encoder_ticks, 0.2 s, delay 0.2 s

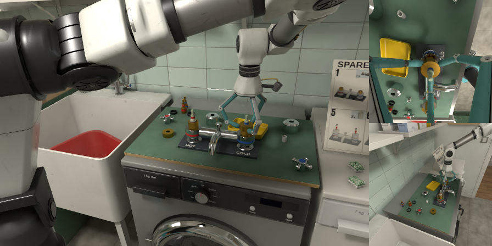R joints 52 120 -82 104 -77 60 47, 208 -619 924, 0 0 -100, -43 90 0, 38, tips 0 -26 167, 22 13 167, -21 13 167. Torso joints 394. Base. Camera -461 -253 1383, 85 -21 -48, -27 -96 -6
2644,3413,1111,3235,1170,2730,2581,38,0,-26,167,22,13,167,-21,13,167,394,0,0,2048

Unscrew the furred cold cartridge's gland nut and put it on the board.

2706,3405,1085,3236,1136,2763,1888,23,0,-18,164,13,7,163,-14,8,164,396,0,0,2048
